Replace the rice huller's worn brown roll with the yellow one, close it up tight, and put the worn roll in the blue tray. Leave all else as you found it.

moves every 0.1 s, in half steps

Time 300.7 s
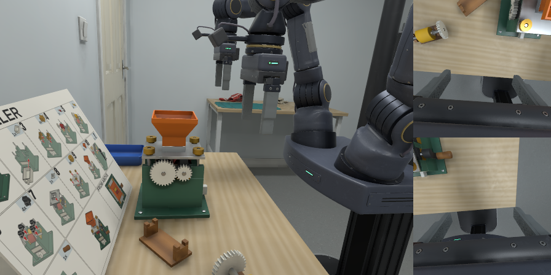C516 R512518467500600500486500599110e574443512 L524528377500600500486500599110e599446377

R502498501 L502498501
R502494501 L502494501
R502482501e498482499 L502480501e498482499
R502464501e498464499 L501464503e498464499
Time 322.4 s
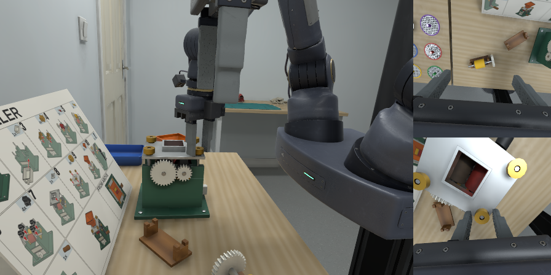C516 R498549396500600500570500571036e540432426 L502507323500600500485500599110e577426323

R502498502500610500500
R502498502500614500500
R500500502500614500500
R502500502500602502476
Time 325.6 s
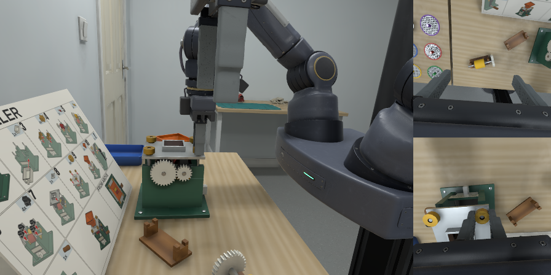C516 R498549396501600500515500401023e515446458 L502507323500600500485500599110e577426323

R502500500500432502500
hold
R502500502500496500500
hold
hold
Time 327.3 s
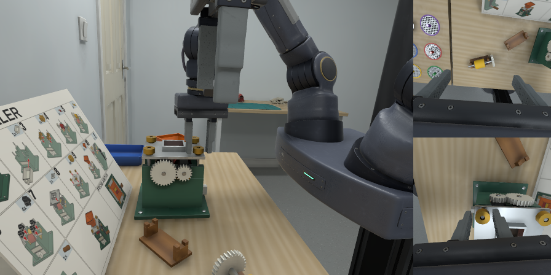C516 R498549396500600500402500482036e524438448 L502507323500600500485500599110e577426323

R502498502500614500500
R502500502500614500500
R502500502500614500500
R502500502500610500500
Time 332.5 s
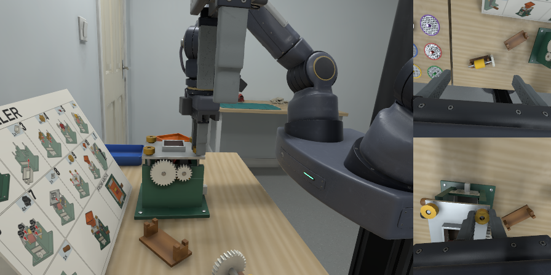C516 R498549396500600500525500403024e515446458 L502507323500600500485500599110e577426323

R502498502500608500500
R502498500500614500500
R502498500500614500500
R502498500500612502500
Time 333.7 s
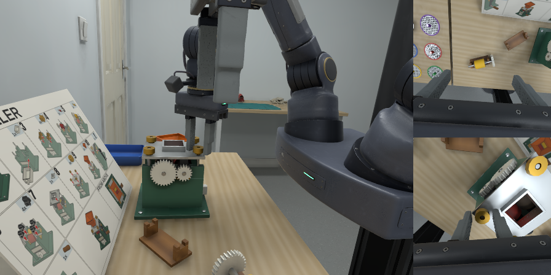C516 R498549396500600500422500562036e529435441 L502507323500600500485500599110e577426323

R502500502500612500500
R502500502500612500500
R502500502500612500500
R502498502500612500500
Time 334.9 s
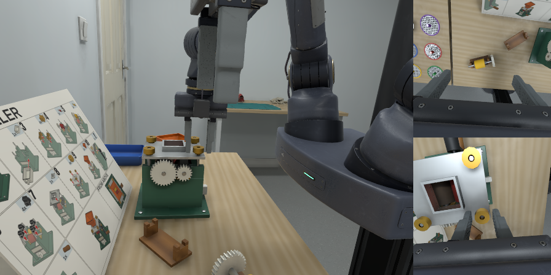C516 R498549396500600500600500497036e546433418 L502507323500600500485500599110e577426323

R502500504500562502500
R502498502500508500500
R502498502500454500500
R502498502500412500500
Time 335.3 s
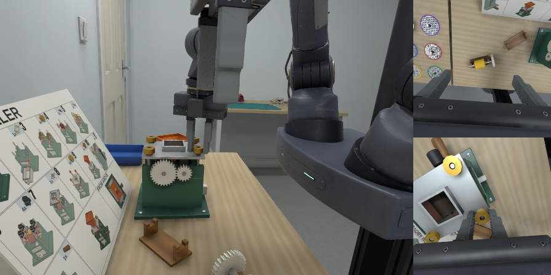C516 R498549396500600500597500476025e548433416 L502507323500600500485500599110e577426323

R502498502500392500500
R502498502500388500500
R502498502500390500500
R502498502500392500500
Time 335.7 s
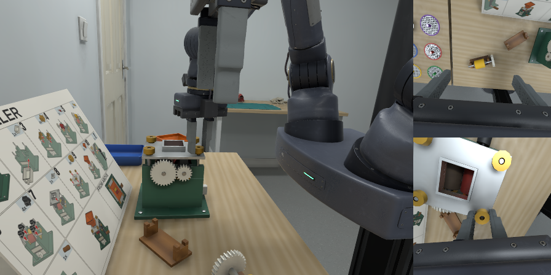C516 R498549396500600500581500559025e542432425 L502507323500600500485500599110e577426323

R502498502500388500500
R502498502500390500500
R502498502500390500500
R502498502500388500500
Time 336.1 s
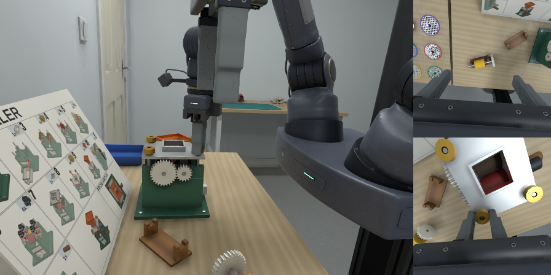C516 R498549396500600500512500599025e536432433 L502507323500600500485500599110e577426323

R502498502502392500500
R502498502502390500500
R502498502500392500500
R502498502500390500500
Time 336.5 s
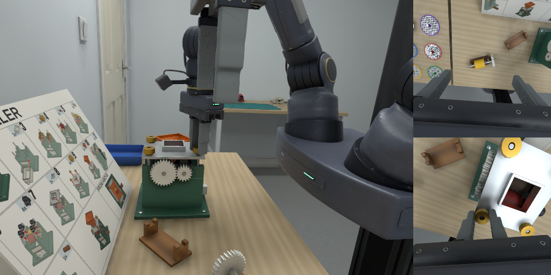C516 R498549396500600500437500578025e531434440 L502507323500600500485500599110e577426323

R502498502500390500500
R502498502500392500500
R502498502500390500500
R502498502500390500500
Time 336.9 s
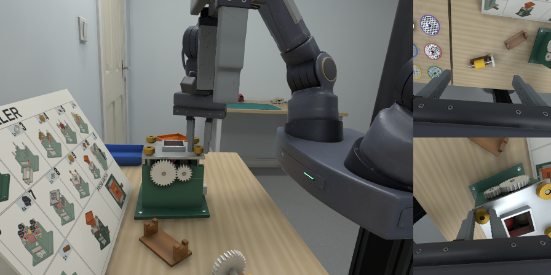C516 R498549396501600500400501507025e525437446 L502507323500600500485500599110e577426323

R502498502500390502500
R502496502500392502500
R502496500500390500500
R502496500500396500500
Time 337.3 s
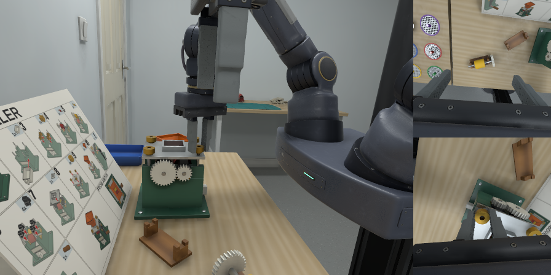C516 R498548396500600500426500433025e521440452 L502507323500600500485500599110e577426323

R502496502500434500500
R502498502500476500500
hold
hold
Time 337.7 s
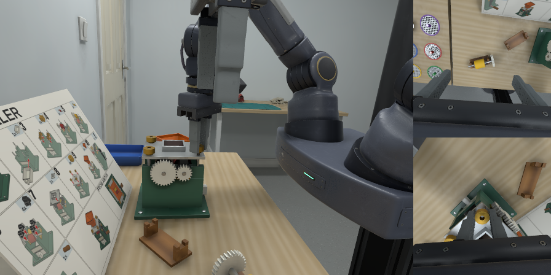C516 R498548396500600500449500414025e519441454 L502507323500600500485500599110e577426323

R502482502
R502468502
R506466502500504500500
R510476502500508500500
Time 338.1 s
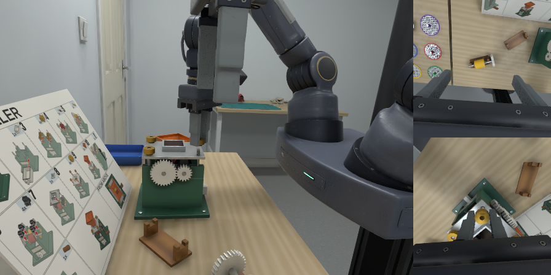C516 R498543396500600500448500415025e522439455 L502507323500600500485500599110e577426323

R512486502500518500500
R514496501500526500500
R516502503500532500500
R518502503500536500500
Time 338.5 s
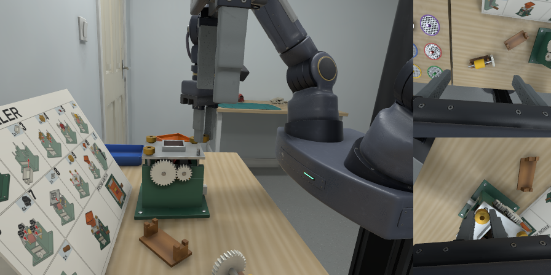C516 R500542396500600500436500423025e524437455 L502507323500600500485500599110e577426323

R520502503500538500500
R520504503500536500500
R520504503500536500500
R522506503500536500500
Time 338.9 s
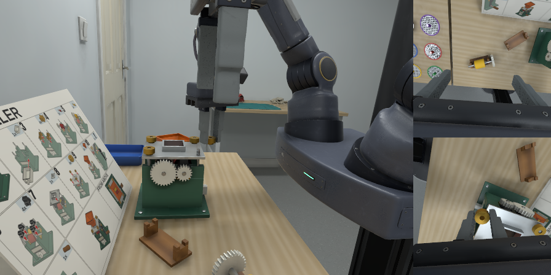C516 R505543397500600500416500446025e527435453 L502507323500600500485500599110e577426323

R522506503500536500500
R520508503500536500500
R518510503500536500500
R516510503500536500500
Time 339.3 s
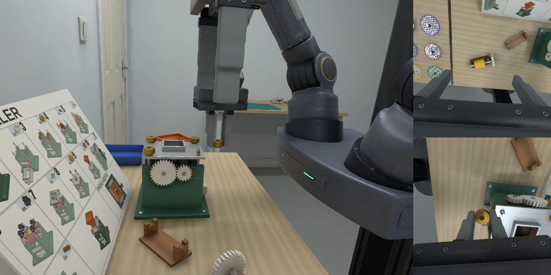C516 R509545397500600500404500471025e529434451 L502507323500600500485500599110e577426323

R514510503500536500500
R512510504500536500500
R512510502500536500500
R510510502500536500500
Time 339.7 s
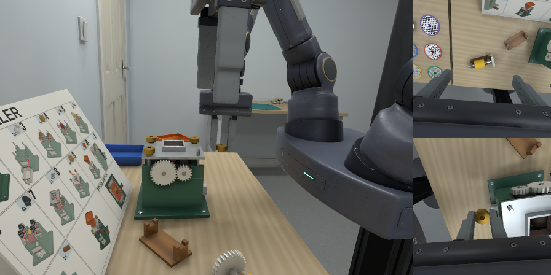C516 R511547397500600500400500495025e531433448 L502507323500600500485500599110e577426323

R510512502500536500500
R512516502500536500500
R512516504500536500500
R512516504500536500500
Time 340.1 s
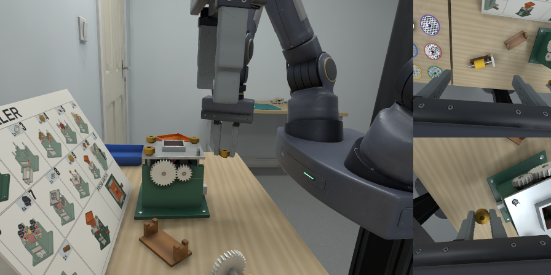C516 R513551397501600500403500525025e532432444 L502507323500600500485500599110e577426323

R510516502500536500500
R510516502500536502500
R512516504500536502500
R512516504500536500500
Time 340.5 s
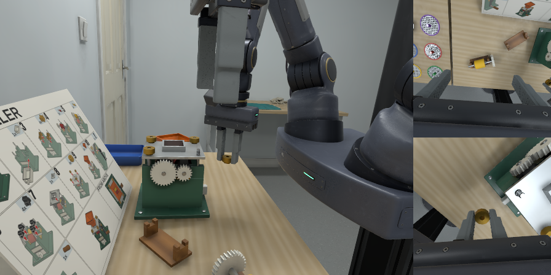C516 R515555398500600501413500550025e533432439 L502507323500600500485500599110e577426323

R510514502498536500500
R510516502498536500500
R512516502500536500500
R510516504500536500500
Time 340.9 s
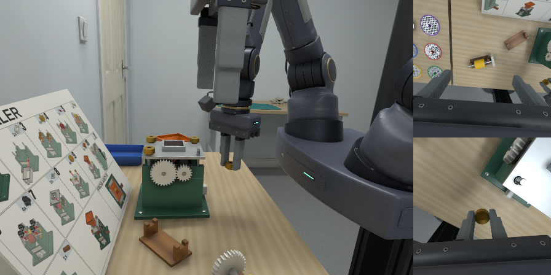C516 R517558398500600500430500572025e534433435 L502507323500600500485500599110e577426323

R508514502500536500500
R508514502500536500500
R508514502500536500500
R508514504500536500500
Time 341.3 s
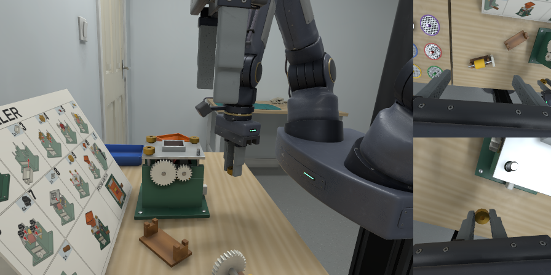C516 R519562398500600500452500588025e535434430 L502507323500600500485500599110e577426323

R508516502500536500500
R508522504500534500500
R510550502498522500500
R510580504
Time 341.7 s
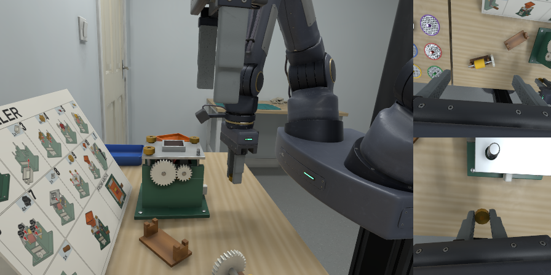C516 R520568398500600500473500596025e535437423 L502507323500600500485500599110e577426323

R508584502
R504566500
R502546502
R502526502500500500513
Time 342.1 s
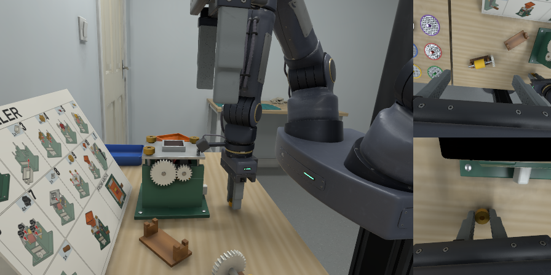C516 R521583398501600500474500597025e528448412 L502508323500600500485500599110e577426323

R500510502
hold
hold
hold
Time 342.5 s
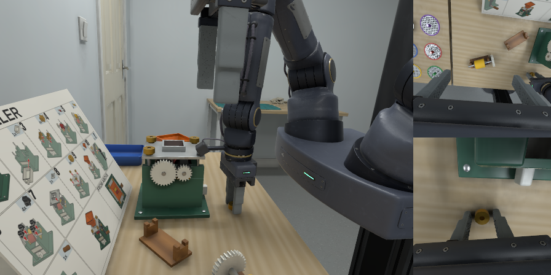C516 R521585398501600500474500597038e528449411 L502507323500600500485500599110e577426323

hold
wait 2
R502486502500506502500
R502472502500514502500
R500454502500524500500
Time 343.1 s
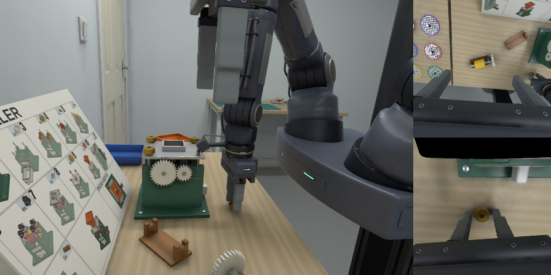C516 R521582398500600500479500598038e530447412 L502507323500600500485500599110e577426323

R494442506500532500500
R488432512500536500500
R483430517500538500500e526452557
R479432517500538500500
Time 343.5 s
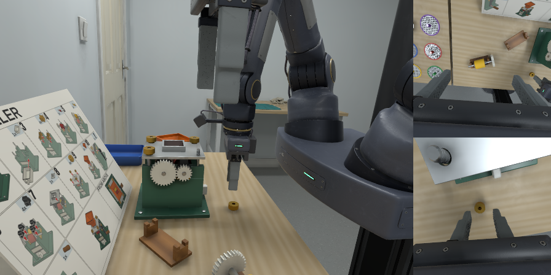C516 R518568400500600500504500600038e536436422 L502507323500600500485500599110e577426323

R477436519500538500500
R477436519500538500500
R477434521500538500500
R475438521500538500500
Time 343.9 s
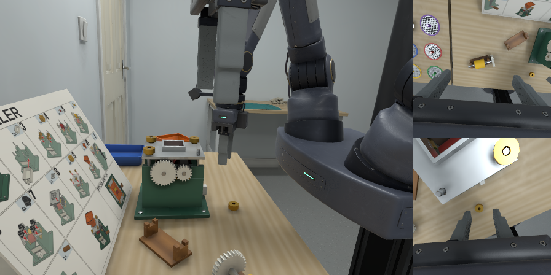C516 R513554404500600500532500595038e543429432 L502507323500600500485500599110e577426323

R473444523500538500500
R465452527500538500500
R459462533502538500500
R451474540502538500500
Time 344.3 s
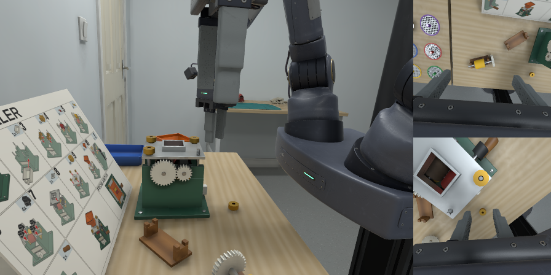C516 R505544410500600500558500582038e547426439 L502507323500600500485500599110e577426323

R449482542500538500500
R455490536500532500500
R465498527500528502500
R479518517500526502500
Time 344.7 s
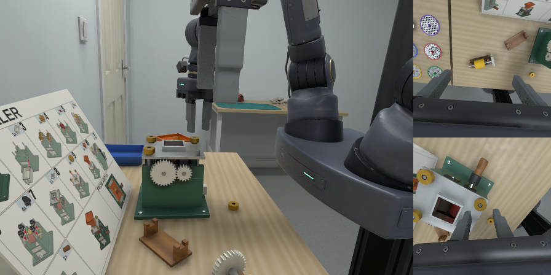C516 R496542417500600500576500565038e544426440 L502507323500600500485500599110e577426323

R492534508500524500500
R500536504500520500500
R502530502500516500500
R502516502500510502500
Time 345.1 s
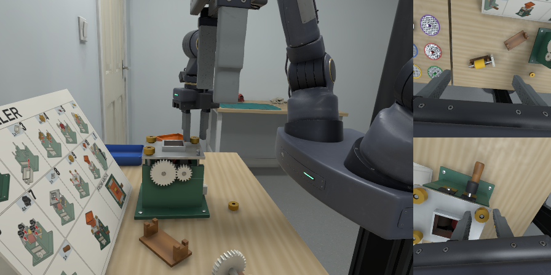C516 R494549418500600500585500552038e540429436 L502507323500600500485500599110e577426323

hold
hold
R502498500500500500474
hold
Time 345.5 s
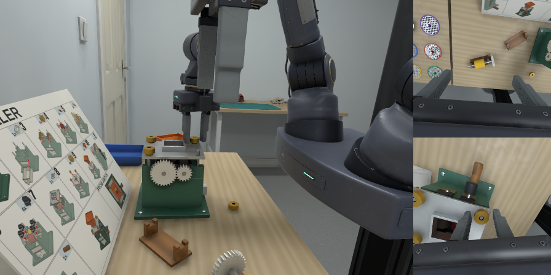C516 R495550418500600500586500551038e540429435 L502507323500600500485500599110e577426323

hold
R500498502
hold
hold
hold
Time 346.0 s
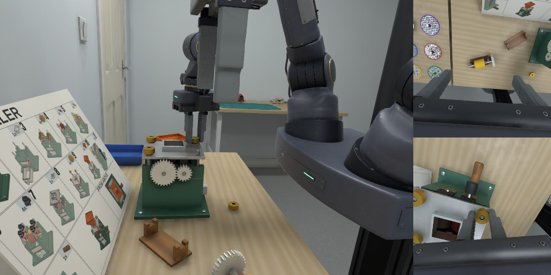C516 R494550418500600500586500551023e540429435 L502507323500600500485500599110e577426323

hold
R502498502500454500500
R502498502500410500500
R502498502500390500500
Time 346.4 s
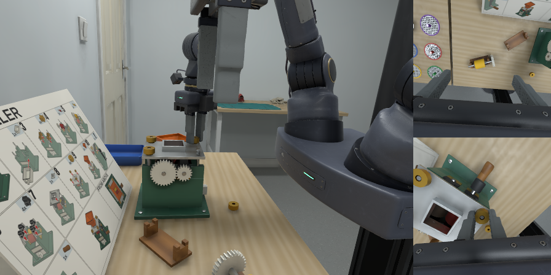C516 R494550418500600500558500581023e539429439 L502507323500600500485500599110e577426323

R502498502500390500500
R502498502500392500500
R502498502500392500500
R502498502500392500500
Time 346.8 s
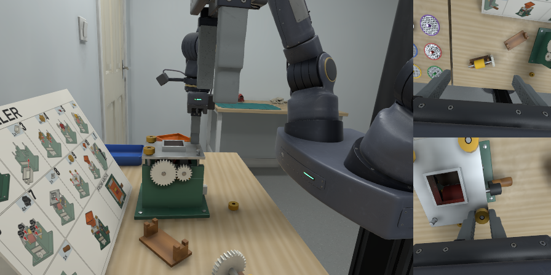C516 R494550418500600500482500598023e535430447 L502507323500600500485500599110e577426323

R502498502502390500500
R502498502502392500500
R502498502500394500500
R502498500500392500500
